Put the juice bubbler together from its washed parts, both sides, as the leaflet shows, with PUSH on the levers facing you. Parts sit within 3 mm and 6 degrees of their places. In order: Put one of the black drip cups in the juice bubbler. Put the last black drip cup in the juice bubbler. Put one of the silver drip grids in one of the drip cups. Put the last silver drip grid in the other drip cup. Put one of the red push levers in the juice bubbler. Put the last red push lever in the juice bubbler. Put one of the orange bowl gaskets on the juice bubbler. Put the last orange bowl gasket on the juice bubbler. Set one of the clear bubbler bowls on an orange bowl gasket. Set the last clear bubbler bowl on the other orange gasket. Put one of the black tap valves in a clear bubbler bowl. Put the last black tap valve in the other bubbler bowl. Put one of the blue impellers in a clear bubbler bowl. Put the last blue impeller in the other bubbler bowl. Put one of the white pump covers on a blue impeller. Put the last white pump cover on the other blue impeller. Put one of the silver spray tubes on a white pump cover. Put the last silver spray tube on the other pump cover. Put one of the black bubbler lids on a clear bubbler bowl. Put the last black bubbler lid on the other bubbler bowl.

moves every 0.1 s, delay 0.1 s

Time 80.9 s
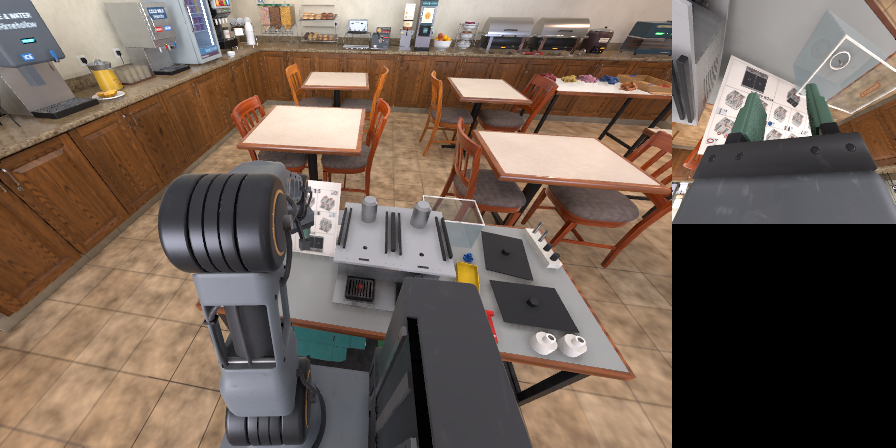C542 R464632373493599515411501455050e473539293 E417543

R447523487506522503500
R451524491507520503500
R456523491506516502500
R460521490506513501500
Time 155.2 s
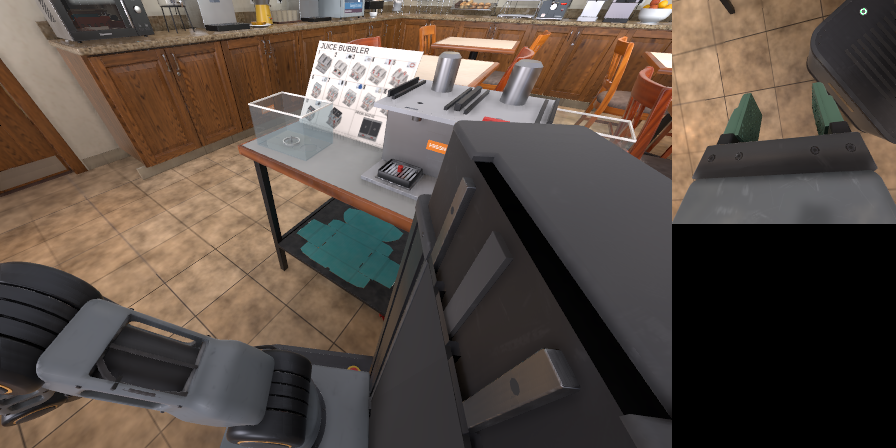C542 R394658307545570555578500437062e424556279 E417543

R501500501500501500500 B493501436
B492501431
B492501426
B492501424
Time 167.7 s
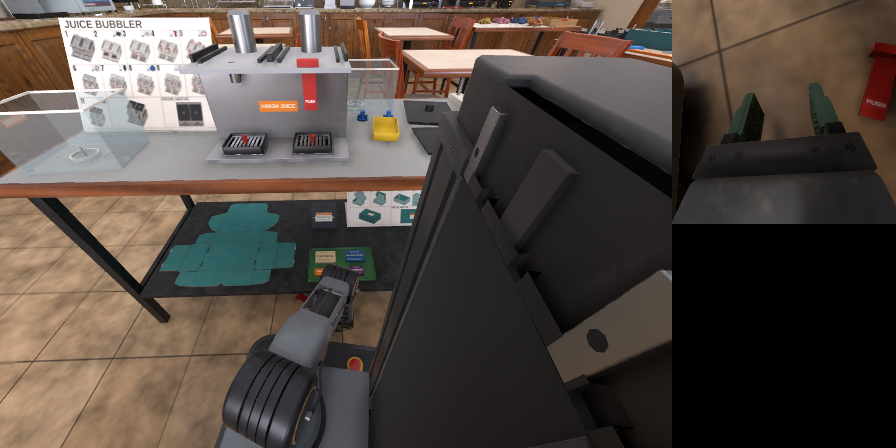C542 R466752370416551517519500598056e501645344 E417543

R508502528501516500500
R509501527501516500500
R510500526501516500500
R510500523500516500500
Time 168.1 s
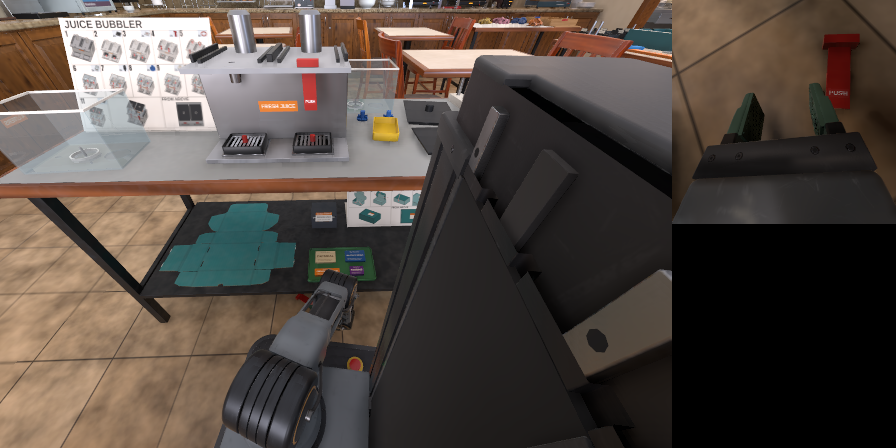C542 R469753382422550536542499591056e501646343 E417543

R510500522500516500500
R511501520500515501500
R510501515499513501500
R508501511499510500500
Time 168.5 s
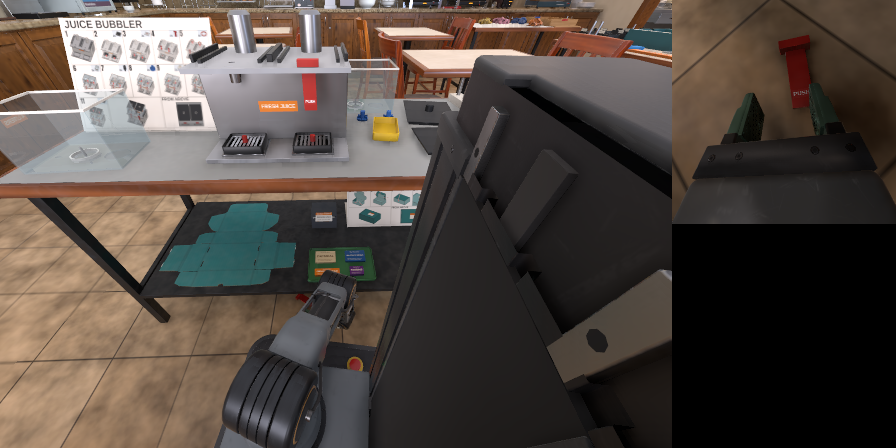C542 R474754392432550554563500578056e500647343 E417543

R504500506500506500500
hold
hold
hold
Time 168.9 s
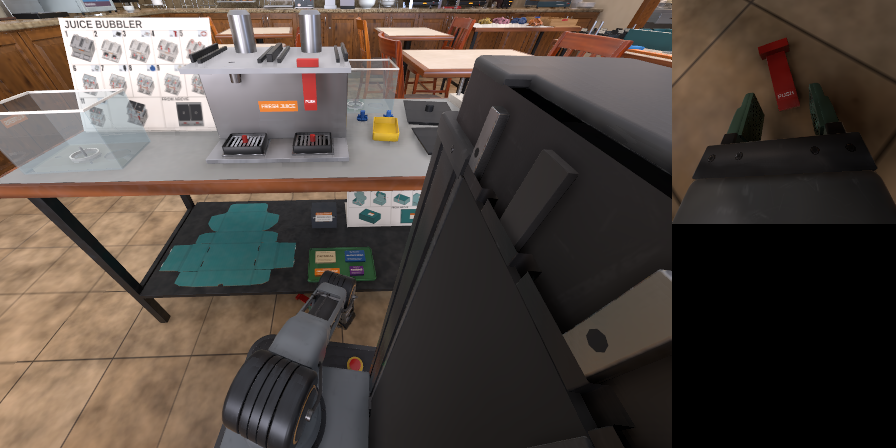C542 R475754393435550558567500574056e500647343 E417543

R493503505500496500500
R488505510500494500500
R489507509500494500500
R493508507
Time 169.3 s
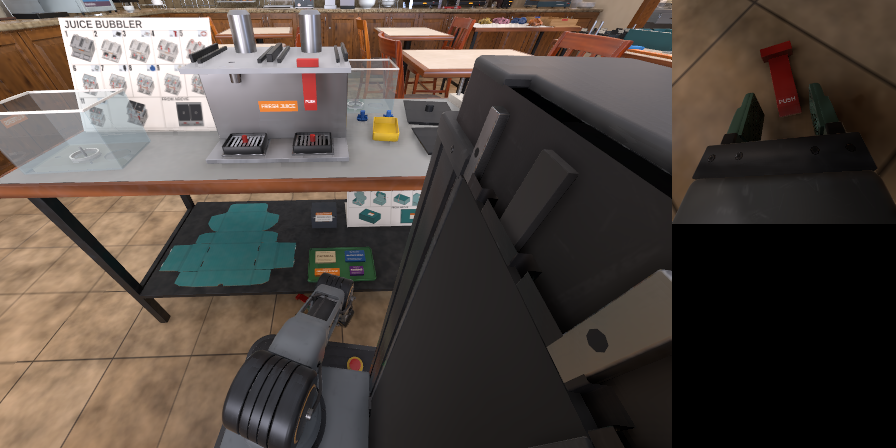C542 R472755396432550554562501578056e497651342 E417543

R496505504
hold
hold
R500500500500500500460
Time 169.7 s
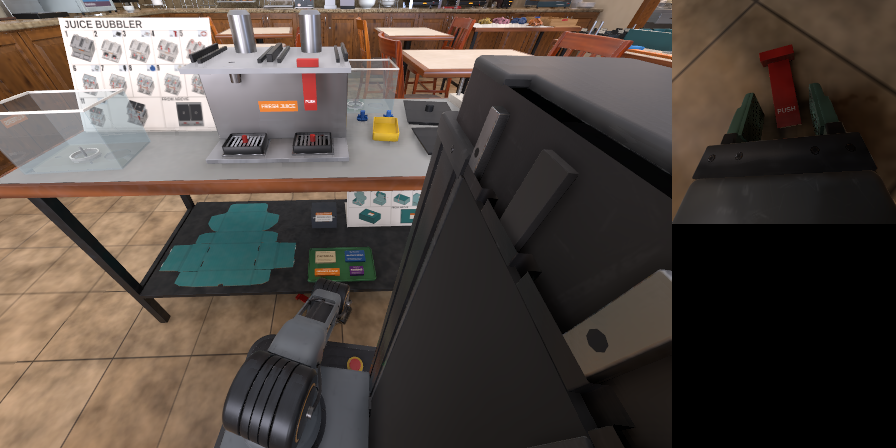C542 R471757397431550553561501579056e496653342 E417543

R500500500500499500460
R500500500500499500460
hold
hold
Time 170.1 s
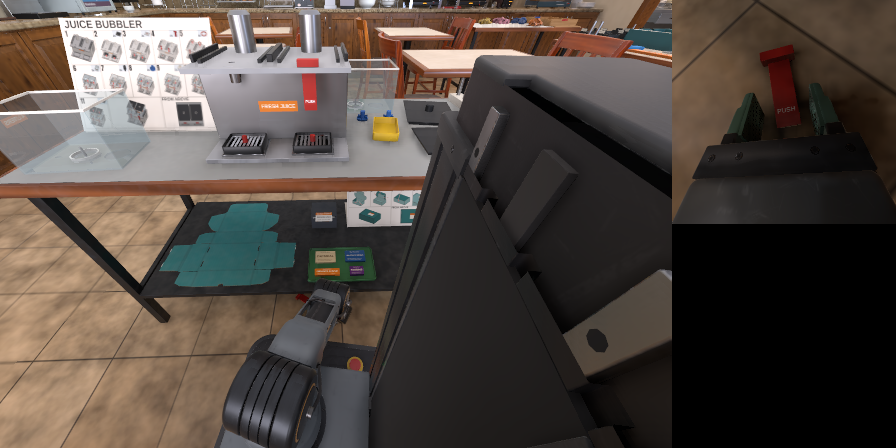C542 R471757397431550552560501580047e496653341 E417543

R500500500500500500460
R500500500500500500462
hold
R501500499
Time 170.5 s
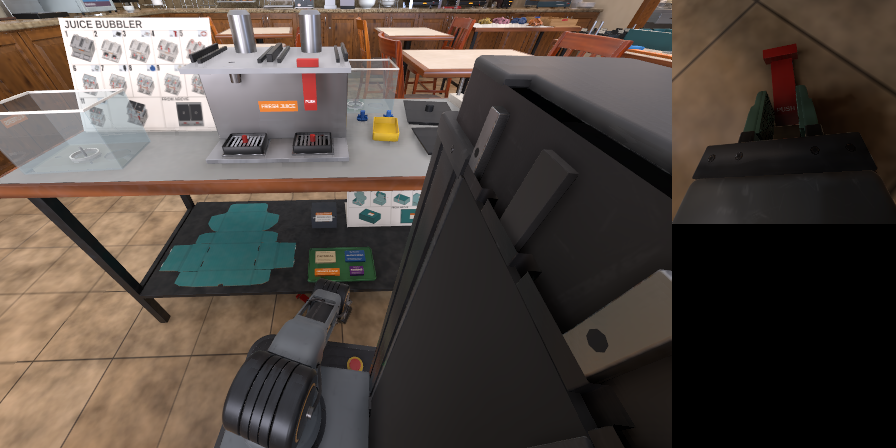C542 R471757397431550552560501580029e496653341 E417543

R503497495
R504494491
R505492491
R504494493
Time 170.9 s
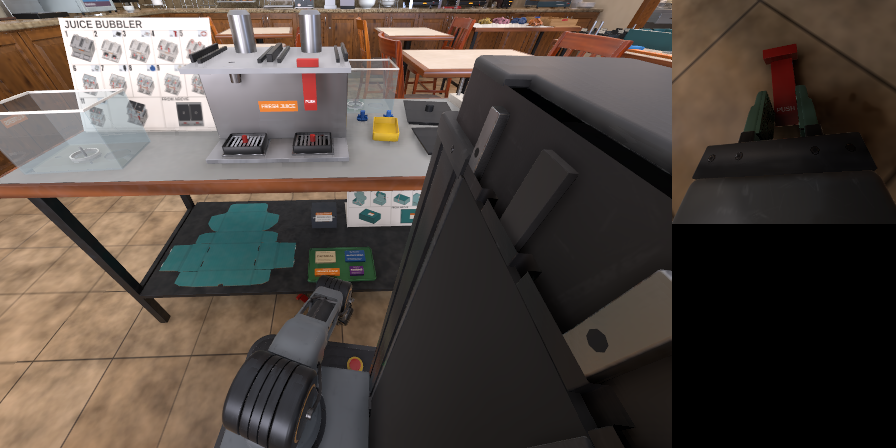C542 R472755394431550552560501580029e498650343 E417543

R503496496
R500499498500500500500
hold
R500500501
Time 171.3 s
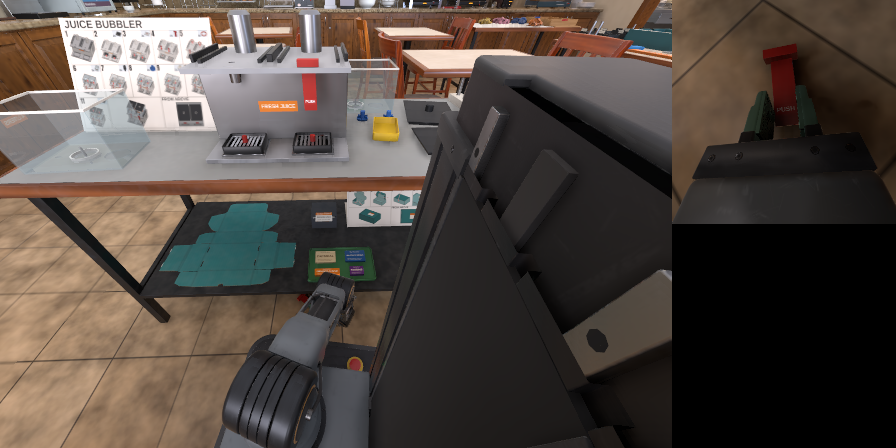C542 R473754393431550552560501580029e499648343 E417543

hold
R499499499
R494499492500496500500
R489499485501491500500
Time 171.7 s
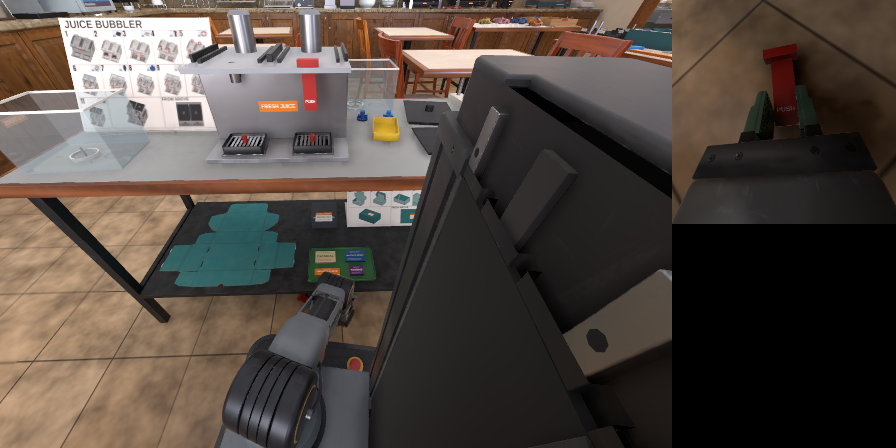C542 R472754392430550551559500581029e499648343 E417543

R486499480500488501500
R485499479500487501500
R483499479500487501500
R481500479500487501500
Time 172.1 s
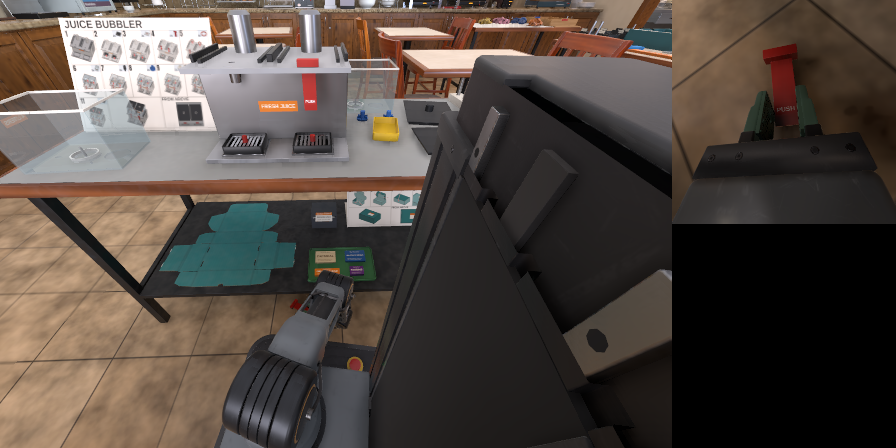C542 R464753382420549535541500591029e498647344 E417543

R477500479500487501500
R474500480500487500500
R472499482500488500500
R470499485500490500500
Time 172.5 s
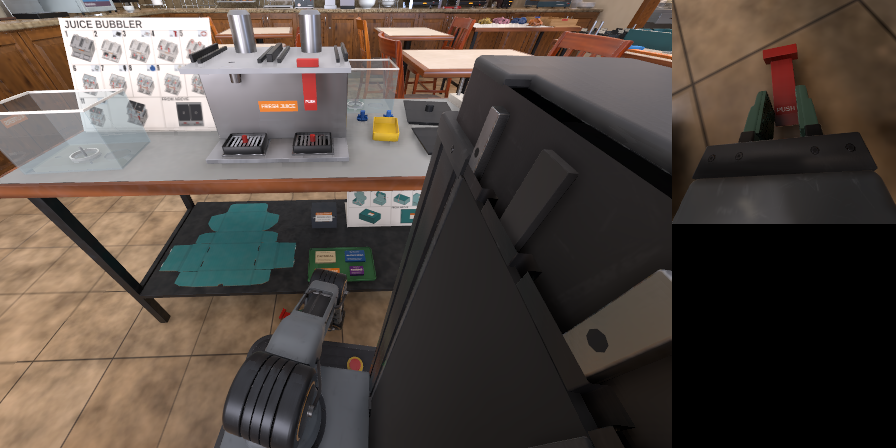C542 R454753375415549522525500597029e493646346 E417543

R468500487500491500500
R468500489500492500500
R468500490500493501500
R468500491500494501500
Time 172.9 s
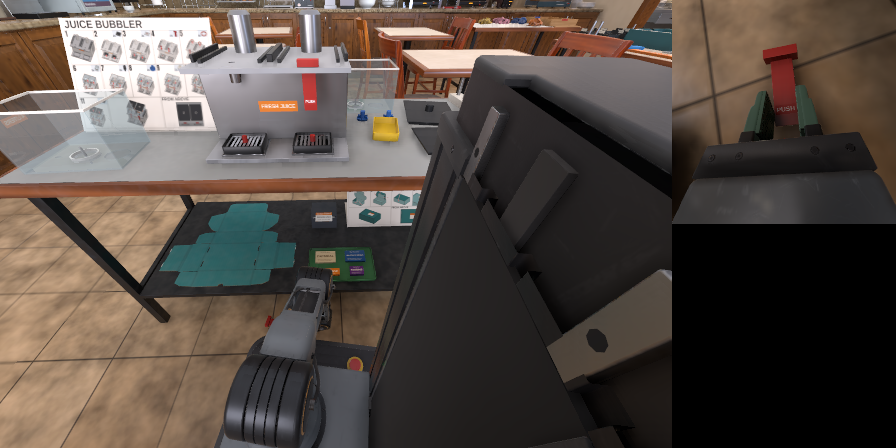C542 R440754369413548511513500599029e483646348 E417543

R467500492500495500500
R467500493500496500500
R468499493500496500500
R468499493500496500500
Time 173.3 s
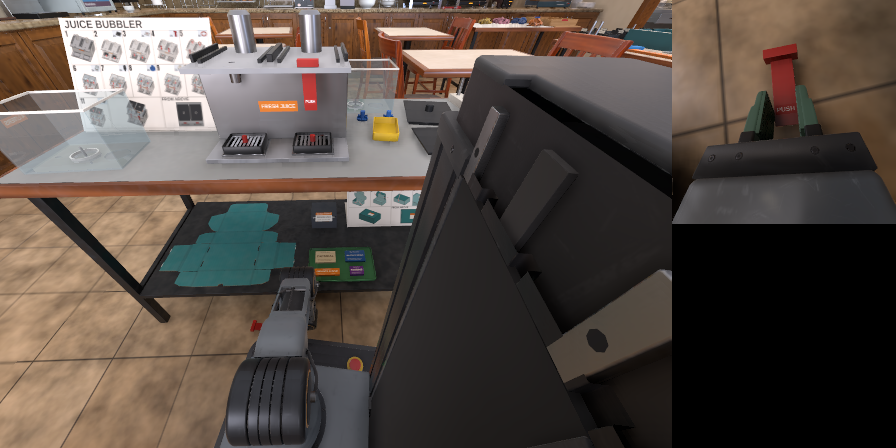C542 R426754366413549505506501600029e471646348 E417543

R467500493500496500500
R467500493500496500500
R468500492500496500500
R469500492500496500500
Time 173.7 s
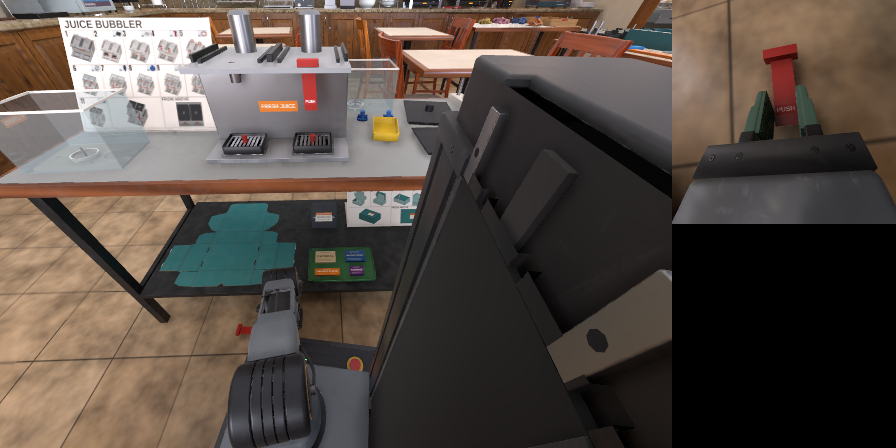C542 R412754363413549500500501600029e460646347 E417543

R472500492500496500500
R477500493500496501500
R487505496
R496510498500500500517
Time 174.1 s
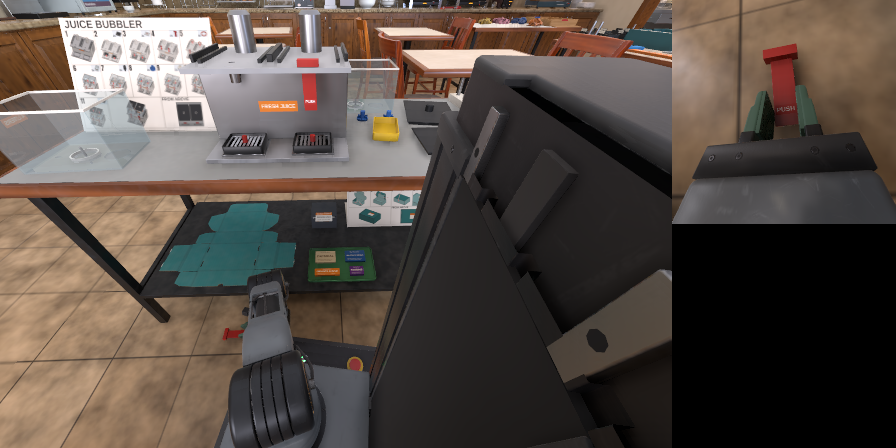C542 R402755360413548495495501600029e453648344 E417543

R500508499
hold
hold
hold
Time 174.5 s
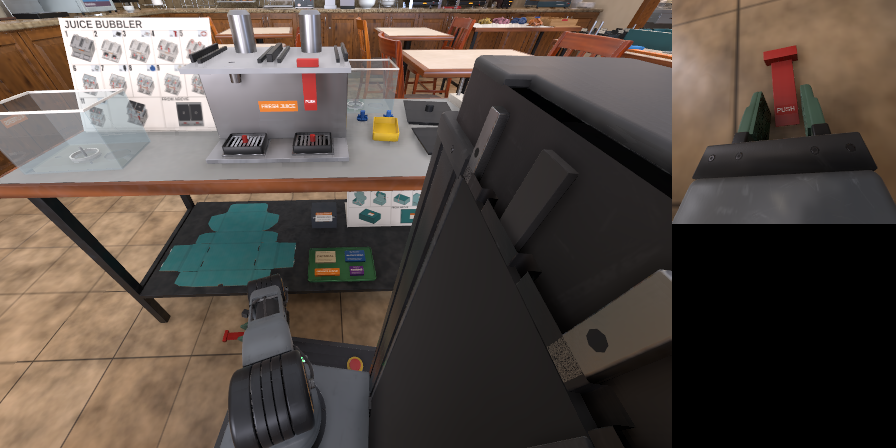C542 R402757360413549495495501600046e453650343 E417543

hold
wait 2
R499491500500500500516
R498482500
R495480500500499498500
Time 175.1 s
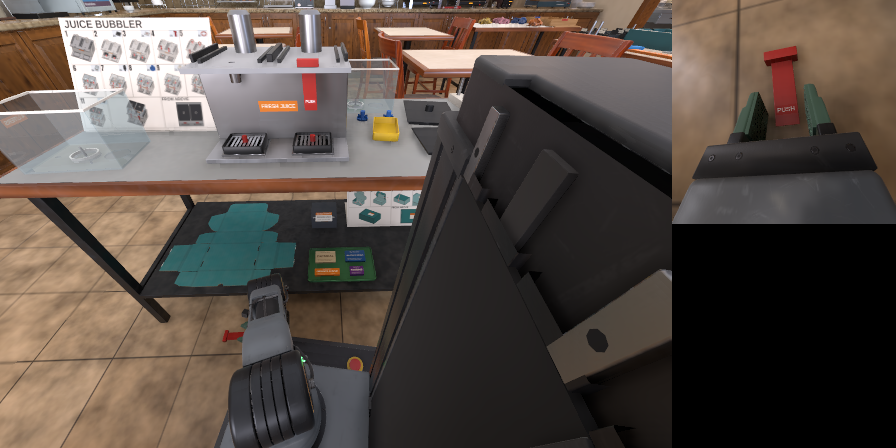C542 R402754360413549496495501600046e452646345 E417543

R492484499500499495500
R490489499501500492500
R488494499501500490500
R487499499500500488500
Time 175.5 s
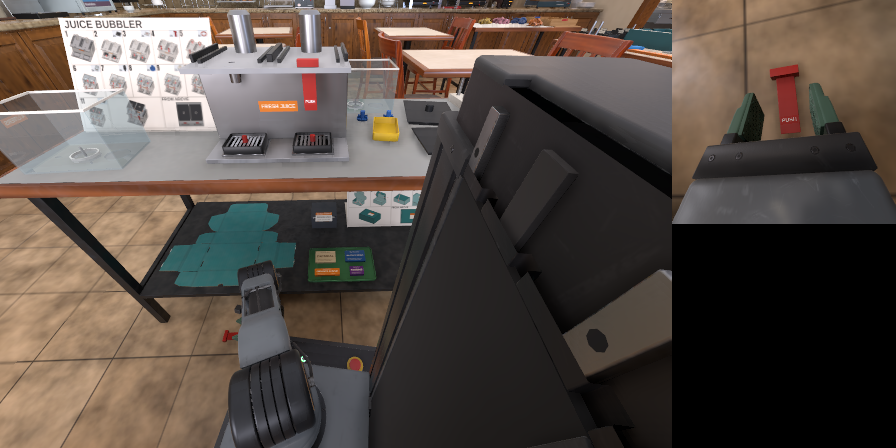C542 R398748360419558496495500600062e446636346 E417543

R486502499500500486500
R485505499501500484500
R485506499501500483500
R486507499501500482500
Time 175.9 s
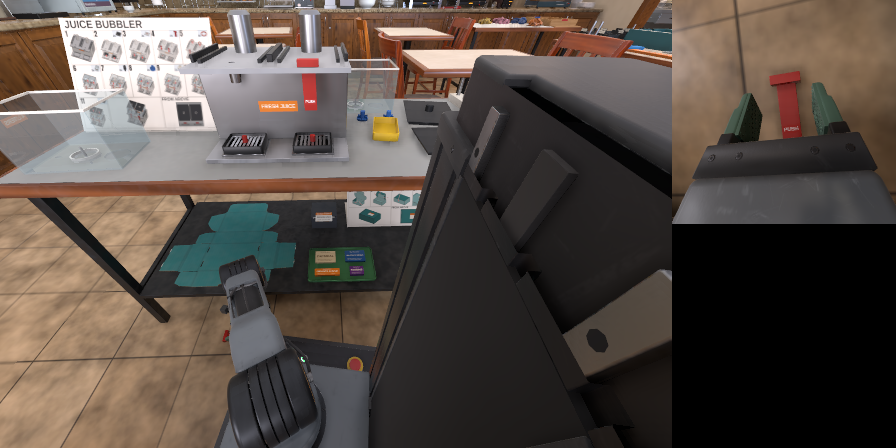C542 R391750359434575496495501600062e436630343 E417543

R488507499501500481500
R489506499501500481500
R490505499501500482500
R493504499501500485500
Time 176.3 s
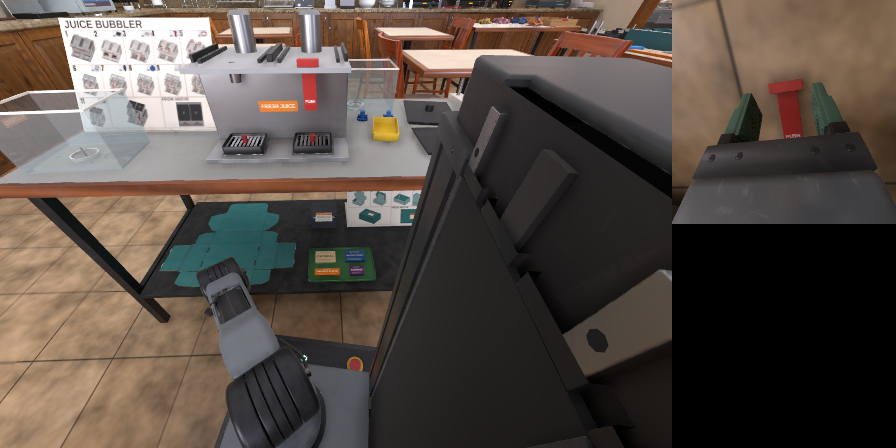C542 R387752359454589497495501600062e427628337 E417543

R494503500501500487500
R496502500501500488500
R497502499501501490500
R497502499500501490500
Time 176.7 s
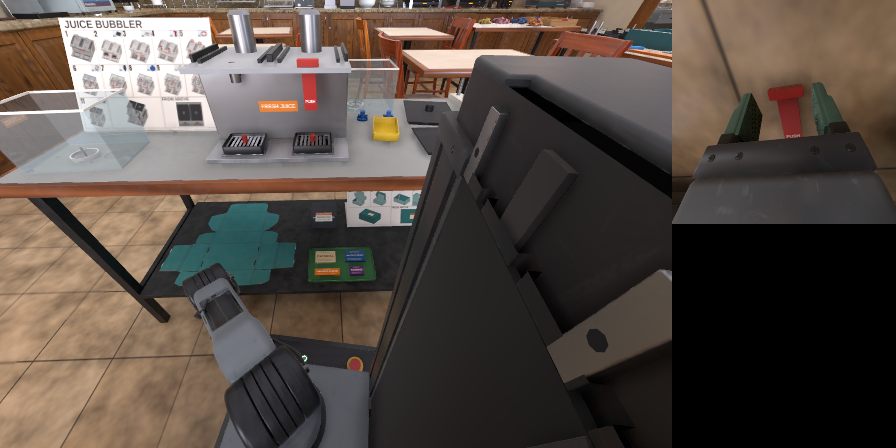C542 R385754359472596498495501600062e423629333 E417543

R497502499500500489500
R497502499500500487500
R498502500501500486500
R498502500501500488500
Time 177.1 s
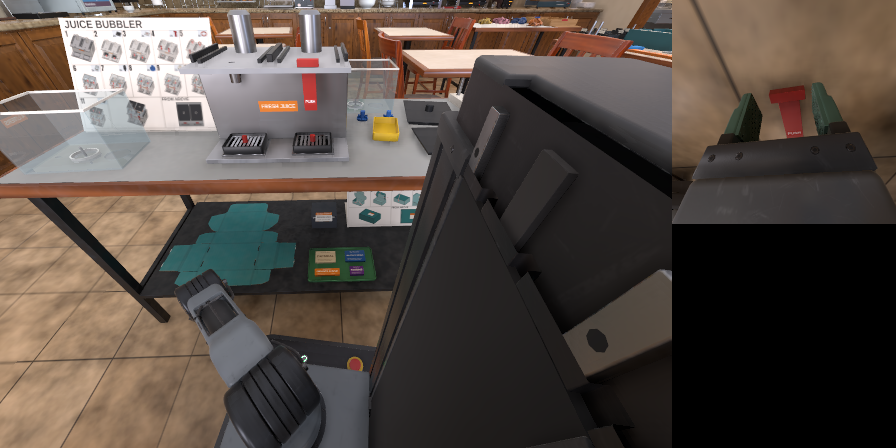C542 R384755358489599498495501600062e420632329 E417543

R499501501501500491500
R500501500501500495500
R500500500500501498500
hold
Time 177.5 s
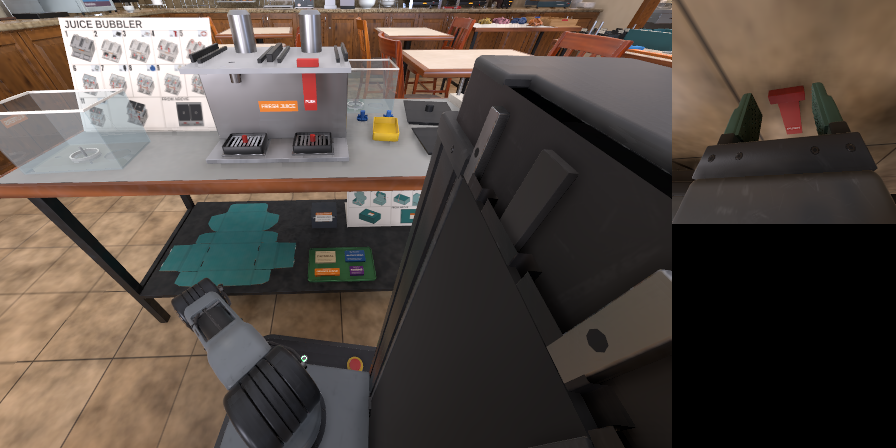C542 R383755358500600500495500600062e419635327 E417543

R500500500500500500500
R500501500
R499507501
R499513501
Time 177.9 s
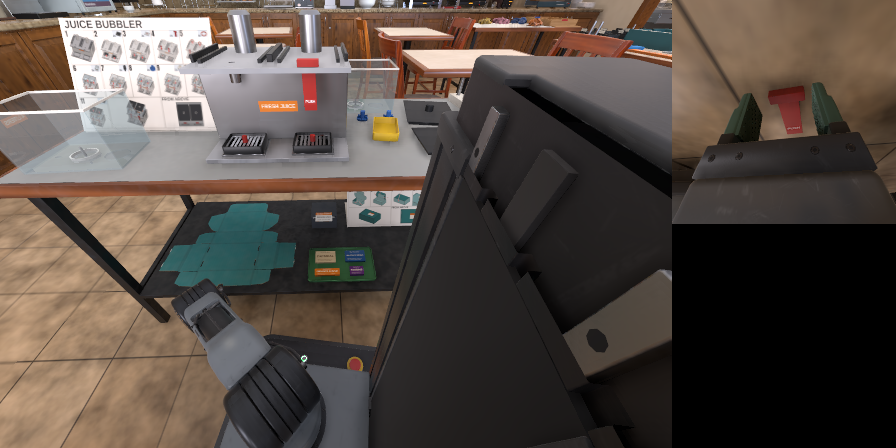C542 R383757359501600499495501600062e419636327 E417543

R500516501
R500514501
R500508500
hold
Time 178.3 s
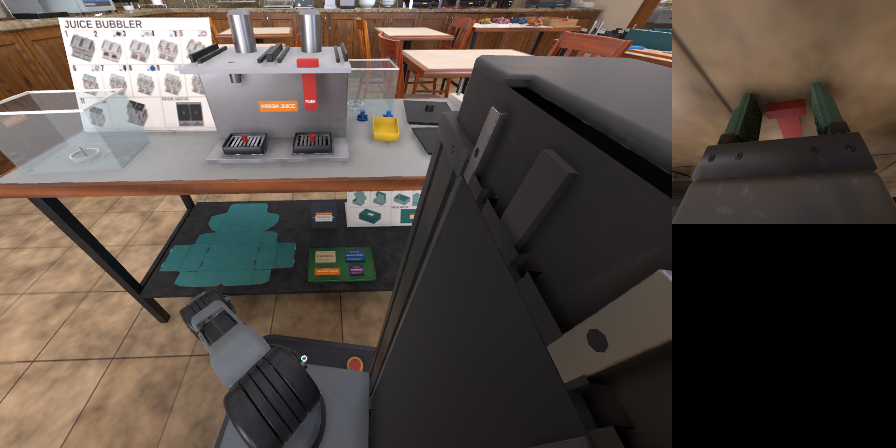C542 R383762359501600499495501600062e421644325 E417543

hold
R500500500500500501460
R500500500500500500460
R500500500500500500460
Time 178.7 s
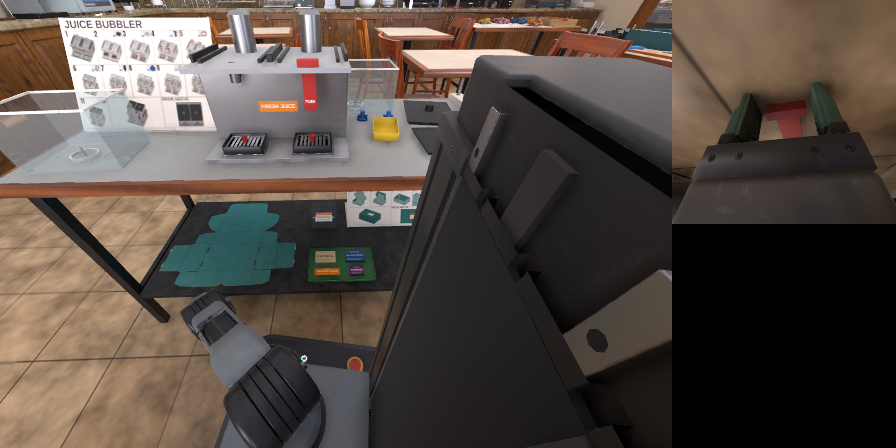C542 R383762359501600499495501600062e421644325 E417543

hold
R500500500500500500460
R500500500500500500460
R500500500500500500490
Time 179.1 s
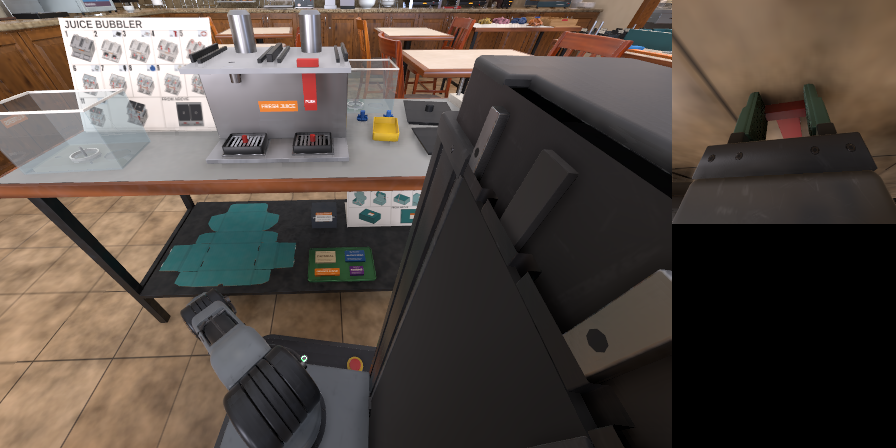C542 R383762359500600499495501600045e421644325 E417543

R500500500500500500490
R501496498500500500490
R502488495
R502484493
R502484494
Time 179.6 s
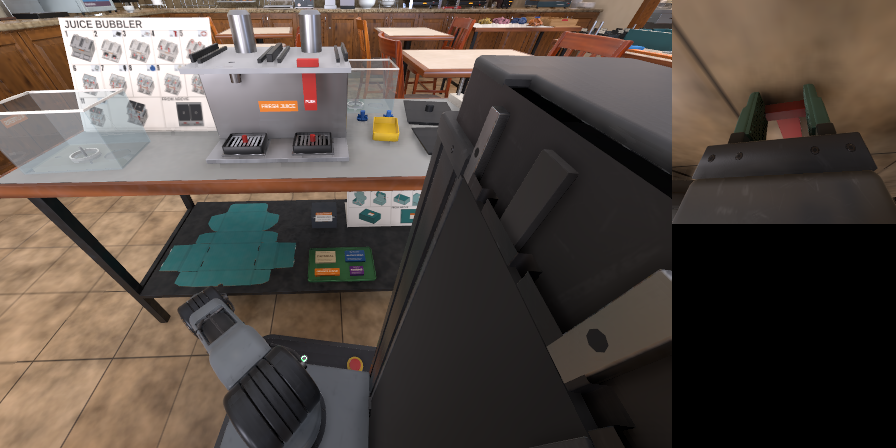C542 R383757357500600500495500600045e419637327 E417543

R502489495
hold
hold
R500500500
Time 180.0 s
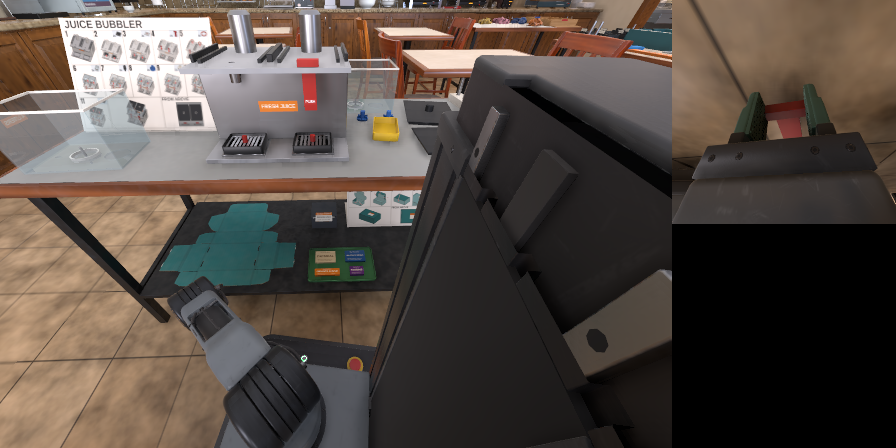C542 R384755356500600499495501600045e418632327 E417543

hold
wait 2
R498487495
R495474490
R492465487
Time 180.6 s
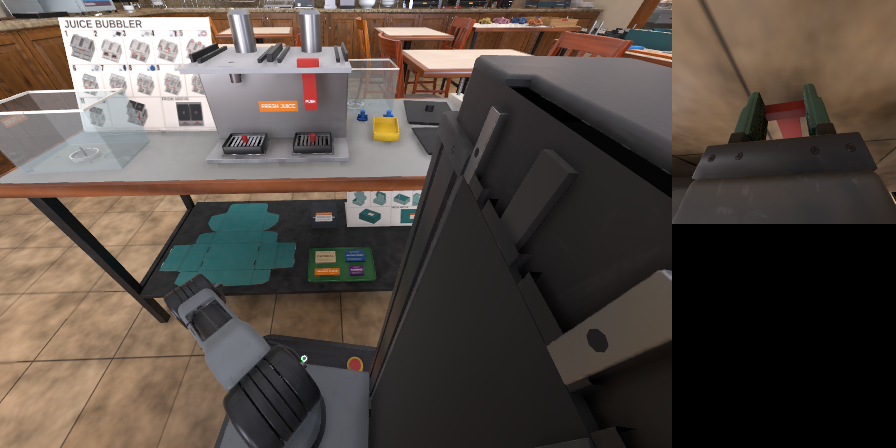C542 R383747353500600500495500600045e416626327 E417543

R493463484
R492461483
R492462484
R492462484
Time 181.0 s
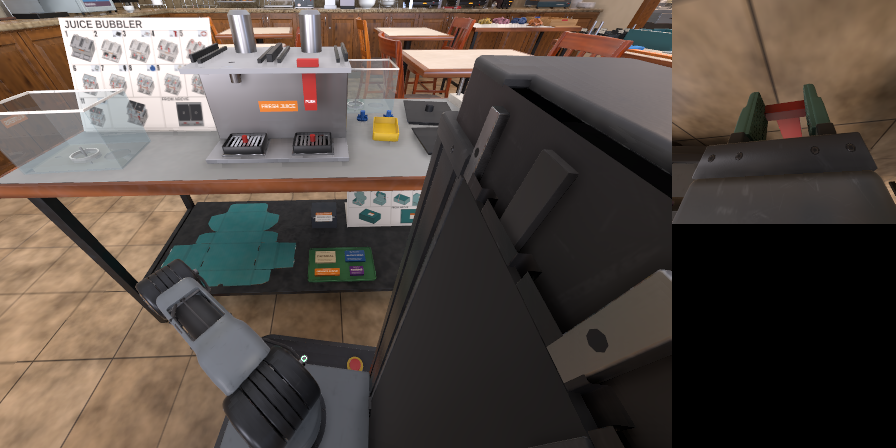C542 R380733347500600500495500600045e413608323 E417543

R492462484
R491461484
R491461485
R492461485
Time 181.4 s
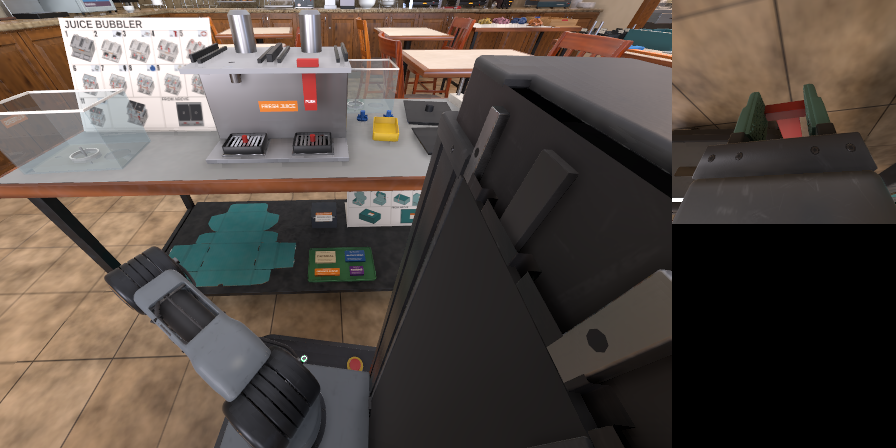C542 R376714339500600500495500600045e412593317 E417543

R492461485
R492461486
R493460487
R494460487
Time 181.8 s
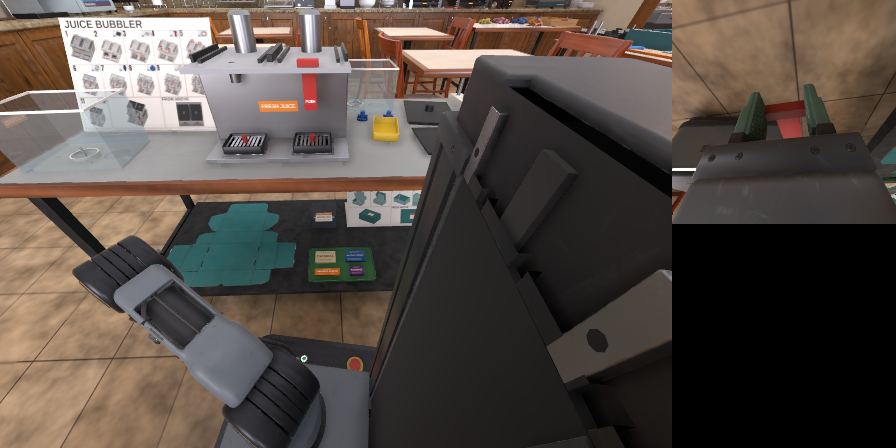C542 R372696333500600500495500600045e415579311 E417543

R494460488
R495460490
R496459491
R496459491
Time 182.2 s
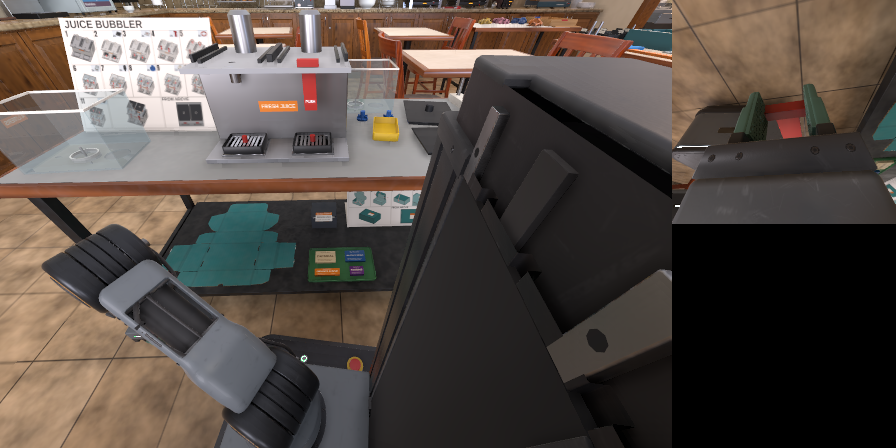C542 R370679329500600500495500600045e420567304 E417543

R497459491
R498459493
R499458494
R499459494
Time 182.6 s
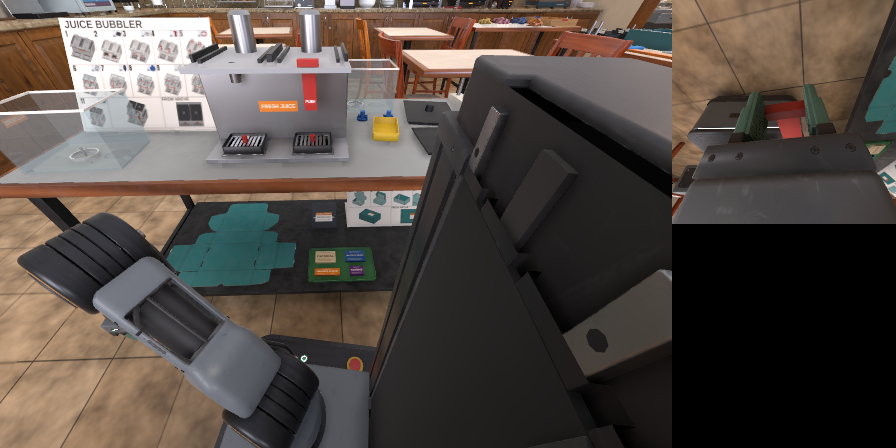C542 R370663326500600500495500600045e428557299 E417543

R499461494
R499468495
R499476497500500499500
R499487498
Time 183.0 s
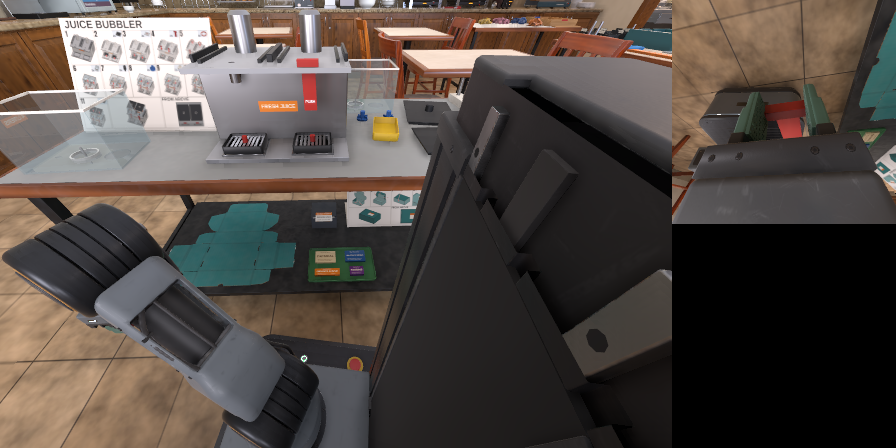C542 R369649324501600500495500600045e433552295 E417543

hold
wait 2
R500499501
R500497501e500497500
R500494500e500493500
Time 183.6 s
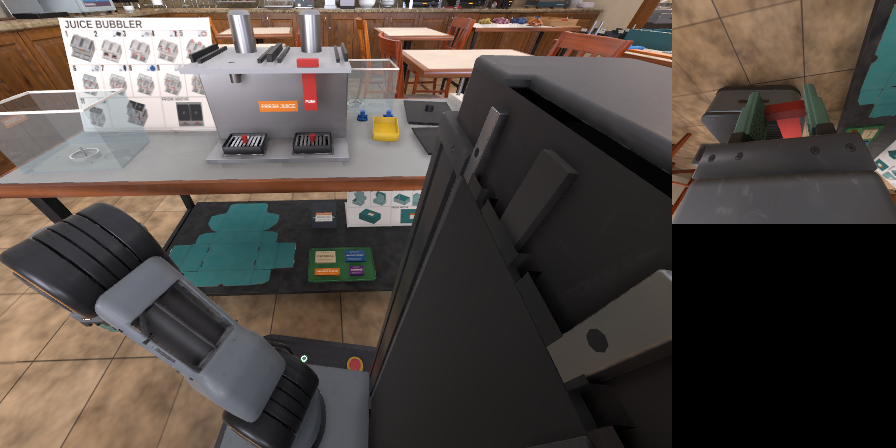C542 R369647324501600500495500600045e434551295 E417543

R500490500e500490500
R500487500e500487500
R500484500e500484500
R500481500e500481500
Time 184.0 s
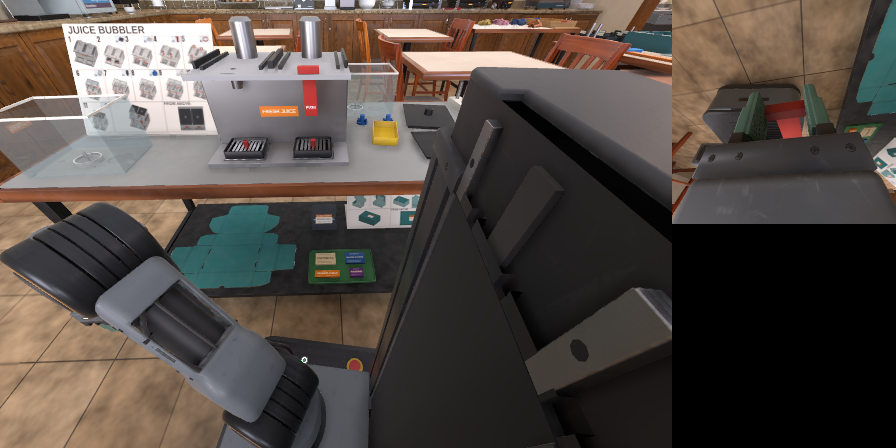C542 R369647324501600500495500600045e434550295 E417543

R500479500e501479500
R500476500e502478499
R500476500e502478499
R500477500e501479500
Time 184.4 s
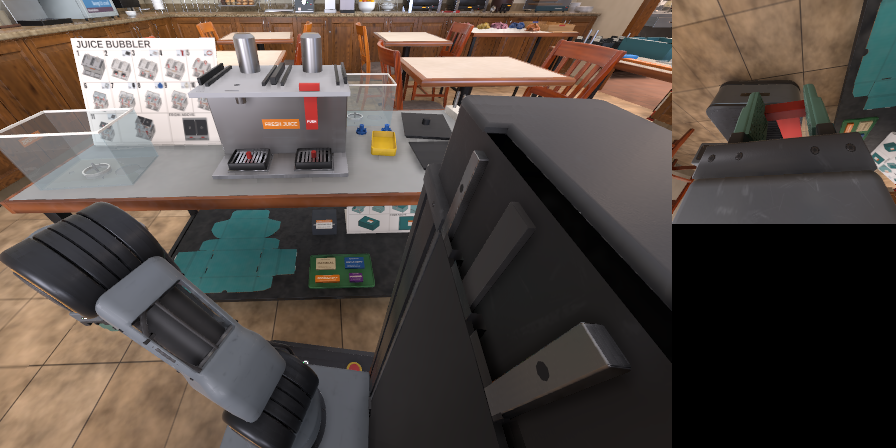C542 R369646324501600500495500600045e434550295 E417543

R500480500e500480500
R500480500e500480500
R500481500e500480500
R500480500e500479500
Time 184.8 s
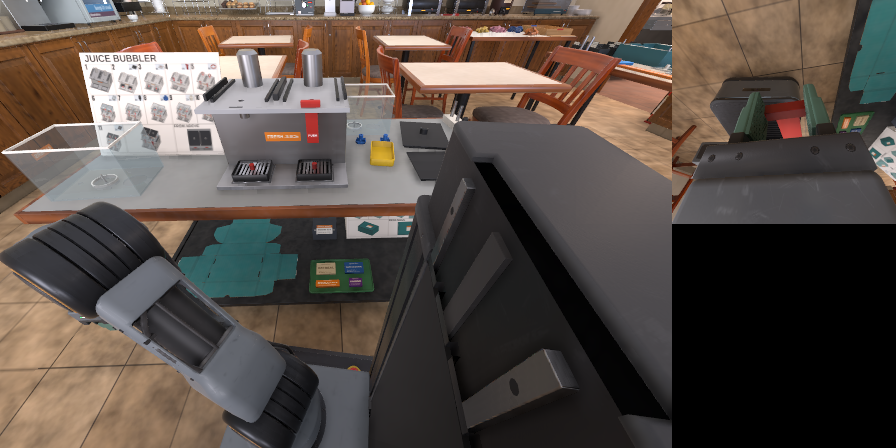C542 R369646324501600500495500600045e434550295 E417543

R500479500e500479500
R500478500e501479500
R500479500e501480500
R500481500e500480500
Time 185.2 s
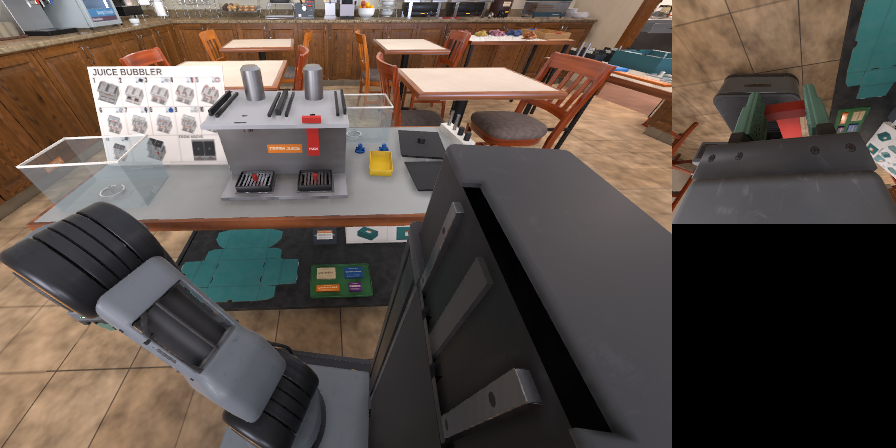C542 R369646324501600500495500600045e434550295 E417543

R500481500e499480500
R500479500e500479500
R500479500e500479500
R500480500e500479500
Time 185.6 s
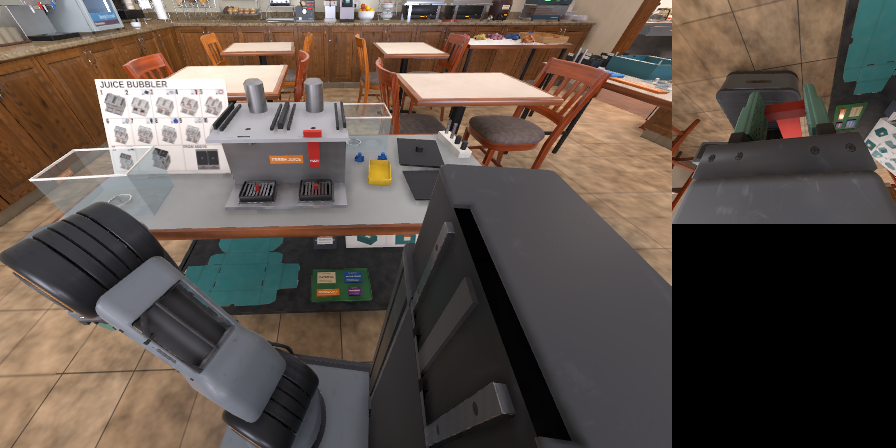C542 R369646324501600500495500600045e434550295 E417543

R500479500e500479500
R500479500e500479500
R500479500e500479500
R500480500e500480500
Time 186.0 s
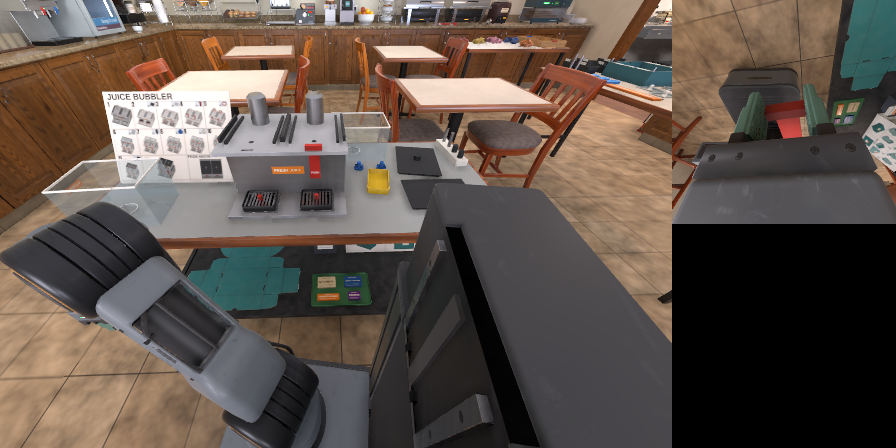C542 R369646324501600500495500600045e434551295 E417543

R500480500e500480500
R500479500e501479500
R500479500e500479500
R500478500e501478500
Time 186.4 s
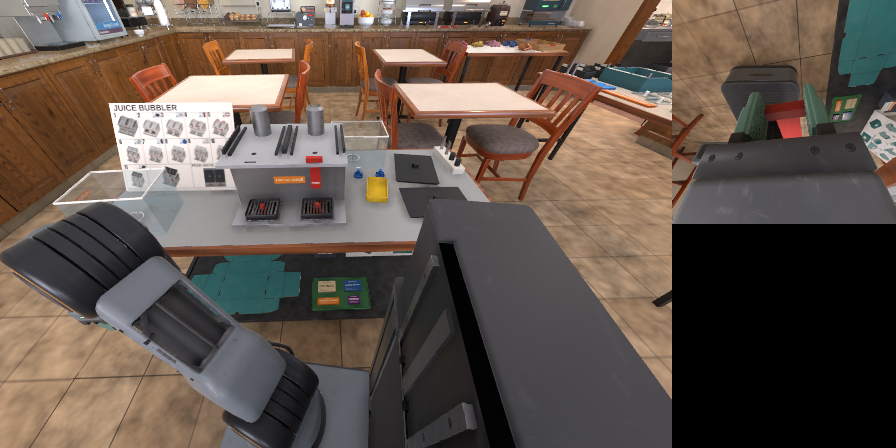C542 R369646324501600500495500600045e434550295 E417543

R500479500e500479500
R500479500e500479500
R500480500e500479500
R500480500e500479500
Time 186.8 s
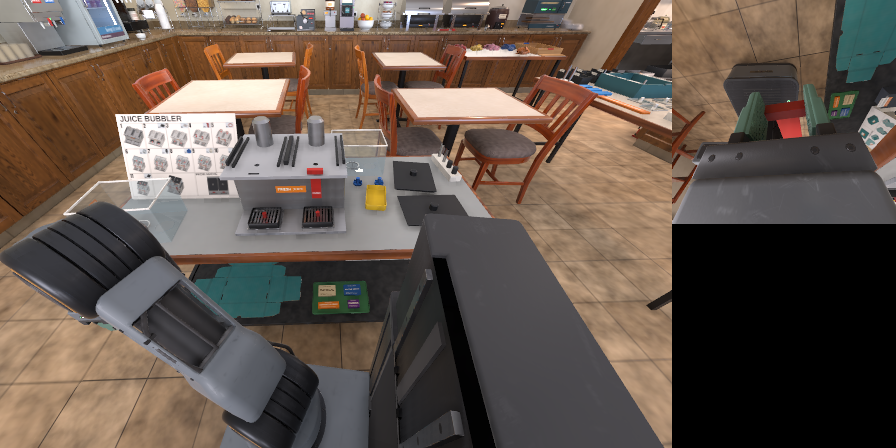C542 R369646324501600500495500600045e434550295 E417543

R500480500e500479500
R500478500e501479500
R500479500e501479500
R500479500e501479500
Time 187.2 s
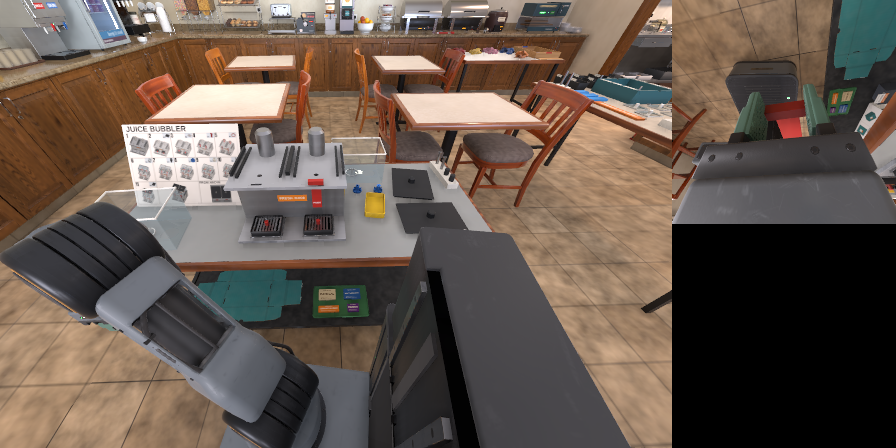C542 R369646324501600500495500600045e434550295 E417543

R500480500e500480500
R500480500e500480500
R500480500e500480500
R500480500e500480500
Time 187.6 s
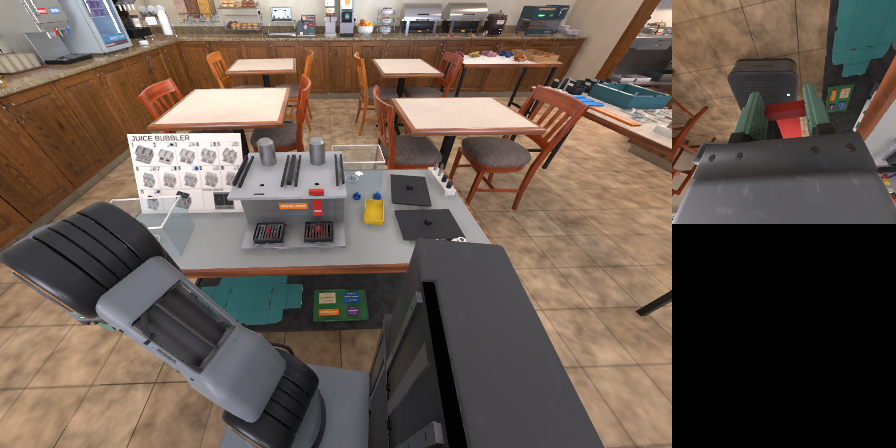C542 R369646324501600500495500600045e434550295 E417543

R500480500e500480500
R500481500e500480500
R500483500e499481501
R500486500e498482501
